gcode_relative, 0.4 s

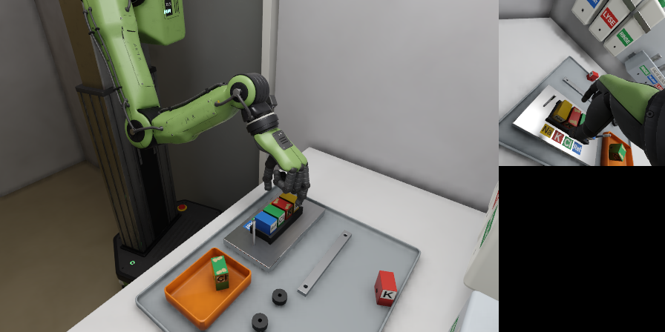R 562 -291 96, -4 -12 -99, 96 -28 0, 42, tips 16 8 125, 15 85 126, 7 44 74, -10 40 66. Camera 713 -828 537, -33 76 -56, 92 39 0

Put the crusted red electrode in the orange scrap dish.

G91 G1 X-0.1 Y-2.9 Z-25.9 A0.3 B-0.4 C-0.4 S17.6
M100 (thumb) 0.1 10.5 0.1
M100 (index) 0.0 -15.2 0.0
